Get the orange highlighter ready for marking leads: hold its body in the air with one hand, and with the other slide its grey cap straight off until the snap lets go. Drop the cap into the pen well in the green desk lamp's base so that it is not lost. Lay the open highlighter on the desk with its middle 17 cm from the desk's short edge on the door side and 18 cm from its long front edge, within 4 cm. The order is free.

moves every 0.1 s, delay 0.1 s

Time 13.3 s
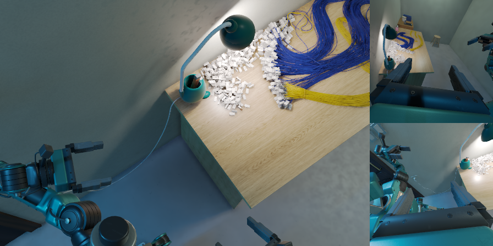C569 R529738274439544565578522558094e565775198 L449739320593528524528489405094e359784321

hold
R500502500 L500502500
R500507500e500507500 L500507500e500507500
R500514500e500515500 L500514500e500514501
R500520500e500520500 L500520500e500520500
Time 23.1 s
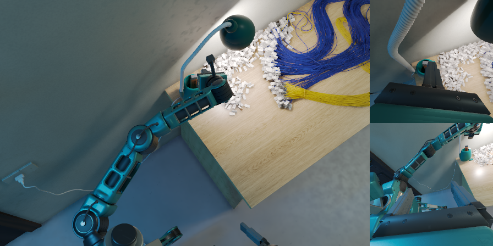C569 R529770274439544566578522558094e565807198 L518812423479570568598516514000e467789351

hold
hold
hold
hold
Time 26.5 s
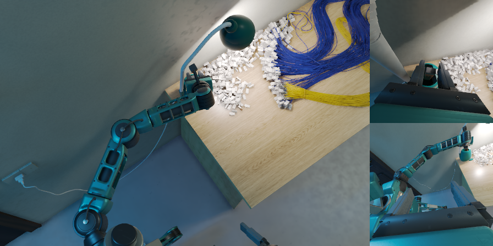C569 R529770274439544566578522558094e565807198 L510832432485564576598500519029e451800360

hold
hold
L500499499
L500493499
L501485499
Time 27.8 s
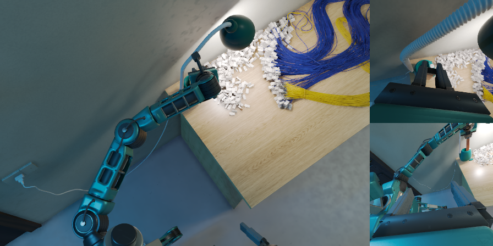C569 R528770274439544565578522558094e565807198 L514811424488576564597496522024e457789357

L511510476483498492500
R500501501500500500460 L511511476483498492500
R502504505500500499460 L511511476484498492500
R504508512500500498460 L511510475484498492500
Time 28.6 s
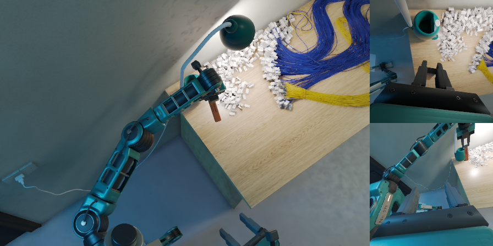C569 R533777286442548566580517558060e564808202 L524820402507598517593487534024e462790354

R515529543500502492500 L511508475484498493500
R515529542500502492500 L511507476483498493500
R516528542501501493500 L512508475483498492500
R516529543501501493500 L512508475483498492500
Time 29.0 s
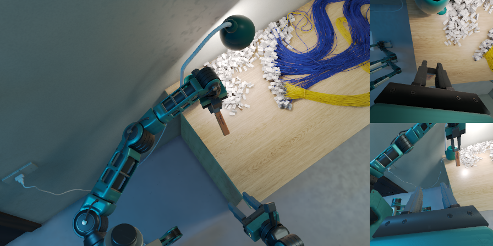C569 R540790304449555567582508556046e562810212 L529823391518598493591486540024e463793354

R516529543500502492500 L512507476483498492500
R516528543500502492500 L512506476483498492500
R516528543500502493500 L511506476484498492500
R516528542500502493500 L511506477484498492500
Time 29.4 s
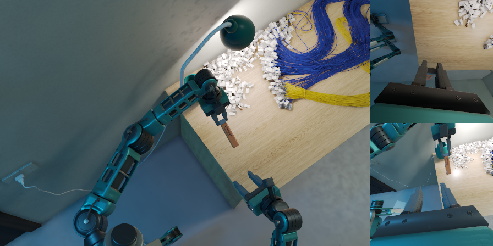C569 R547803324456560567583499555046e558810224 L535826380531590469587486547024e461799356

R515526539501502493500 L510505478485498493500
R513523535501502493500 L509504481486498494500
R509516525501501495500 L507503486490498495500
R506509516500501497500 L504502491494499497500
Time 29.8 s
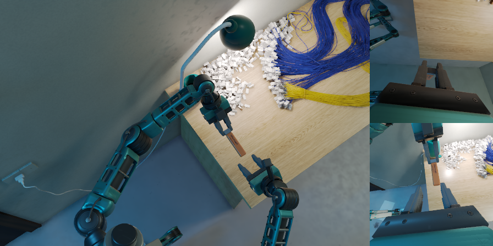C569 R553815340464564568584491554046e552807237 L539829371540578452585489552024e459807357

R504504507
R501500502 L501500499
hold
hold
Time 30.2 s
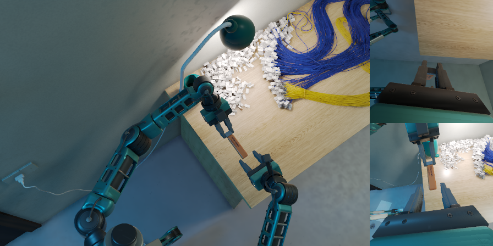C569 R554816343465564568584489553046e549806240 L540829369542575449584489553024e459809357

L500500500499500500500
hold
R499502503
R496506508501500500500
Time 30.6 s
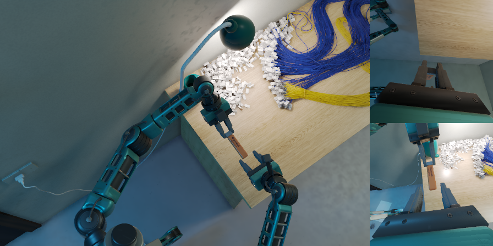C569 R554816343465564568584489553046e549806240 L540829369542575449584490553024e459809357

R493511514501500500490
R490516519501500501500
R490516519
R493513514
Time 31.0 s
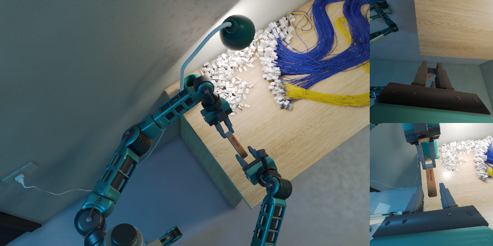C569 R551822349464563569584489553036e545807245 L540829369542575449584490553024e459809357

R496508508
hold
hold
R500500500500500500464
hold
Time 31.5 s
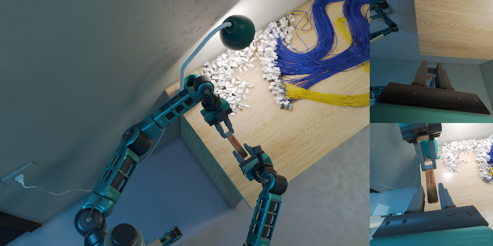C569 R549824352465563569584489553036e542807248 L540829369542575449584490553024e459809357

hold
hold
hold
L500500500
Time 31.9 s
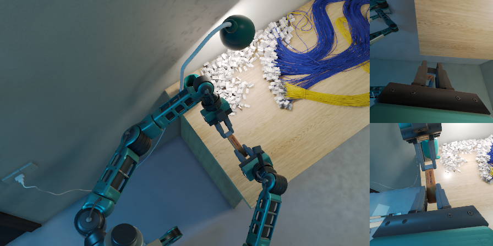C569 R549825353465563569584489553024e542807248 L540829369542575449584490553024e459809357

hold
L498500503
L496500506
L495500508
L495500509
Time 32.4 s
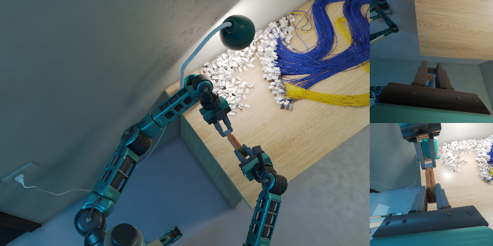C569 R549824353465563569584489553024e542807248 L538829371542575448584490553024e459809357

L494500509
L494501509
L494501508
L496500507
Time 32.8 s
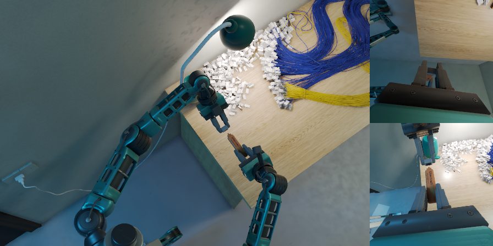C569 R549824353465563569584489553024e542807248 L536829375542575448584490553024e459807357

L498500504
hold
L500500500
hold
R501500500 L500500500501500500500
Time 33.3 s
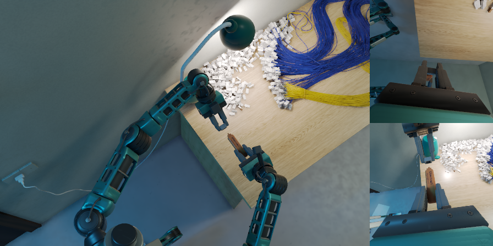C569 R549824353465563569584489553024e542807248 L535829376542575449584490553024e459807357

R502503501500502500500 L499500502502500501500
R504506503500505500500 L497501506504500502500
R507511505500510501500 L496502510508501505500
R510516506500513502500 L494503514512501508500
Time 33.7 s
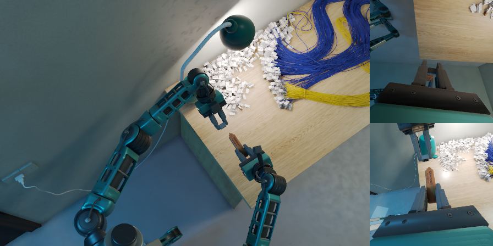C569 R551826353468563571587490548024e543808248 L534829378540578452584489552024e459806357

R513520507500516502500 L493502516515500509500
R514521508500517502500 L492502518516500510500
R514522508500518502500 L492502519516500510500
R515523507500518502500 L493502519516501510500
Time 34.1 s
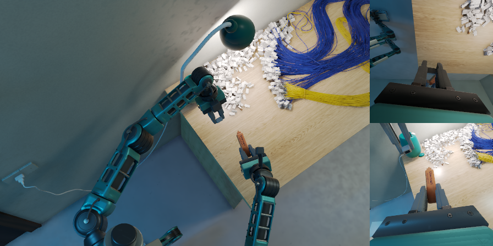C569 R556835357485562577596493525024e544814245 L531830385527592471586490549024e461800356

R514523507500518502500 L492502519516501510500
R515522507500518502500 L491501519516500510500
R514522508500518501500 L492500519516500510500
R514523507500518502500 L492500519516501510500
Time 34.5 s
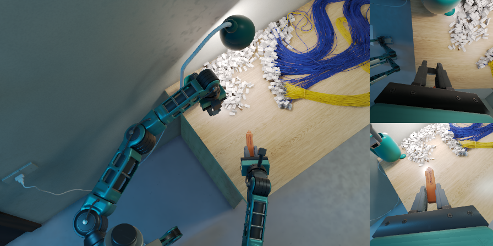C569 R563846360504562578600496498024e543818245 L527831394513599495588491546024e463797354

R514523506500518502500 L492500519516501510500
R514522506500518502500 L492500519516500510500
R512522506500516501500 L492500519516500510500
R510522505500513501500 L492500519516501510500
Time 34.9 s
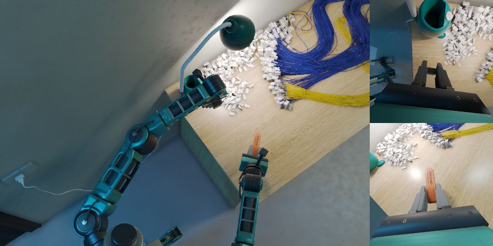C569 R569856363523563574596499471024e538819250 L524831402497598520590494544024e465795353

R506519503500508501500 L492499519516501510500
R503516501500505500500 L492498519516500510500
R502513500500502500500 L492498518516500509500
R501511500 L492499519516501509500
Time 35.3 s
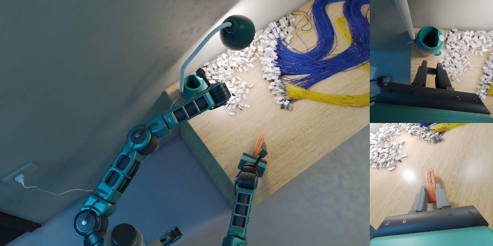C569 R572864364531563571592499460024e531820255 L520830411483589543591497542024e466795353

R500510500 L490499520516501510500
R500509500 L490500520516500510500
L489502522515500509500
L488504522513501509500
